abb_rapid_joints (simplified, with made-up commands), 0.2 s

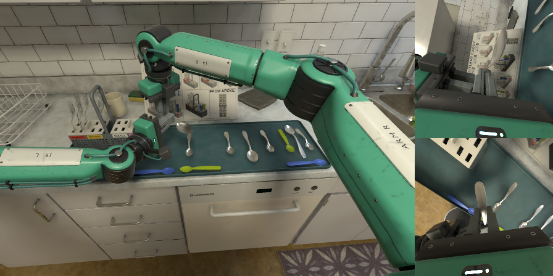R joints 99 1 -88 66 -85 90 18, 657 107 1102, 7 7 -99, 73 -68 0, 13. L joints 91 47 -109 125 -23 -51 -160, 630 83 1100, 87 -49 0, 0 -1 -100, 2. Torso joints 647. Base. Head -3 41. Camera 140 -3 1445, 75 -4 -66, -6 -100 0
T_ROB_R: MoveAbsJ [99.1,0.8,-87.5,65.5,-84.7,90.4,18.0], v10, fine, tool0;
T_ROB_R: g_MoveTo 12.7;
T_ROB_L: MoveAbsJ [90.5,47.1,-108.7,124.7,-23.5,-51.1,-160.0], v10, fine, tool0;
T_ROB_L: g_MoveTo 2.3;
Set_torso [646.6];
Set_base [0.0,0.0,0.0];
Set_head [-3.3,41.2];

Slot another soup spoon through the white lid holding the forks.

T_ROB_R: MoveAbsJ [99.0,0.6,-87.8,65.2,-84.8,90.7,17.9], v20, fine, tool0;
T_ROB_R: g_MoveTo 31.8;
T_ROB_L: MoveAbsJ [90.6,47.1,-108.7,124.7,-23.5,-51.1,-160.2], v10, fine, tool0;
T_ROB_L: g_MoveTo 0.5;
Set_base [-0.1,0.1,0.0];
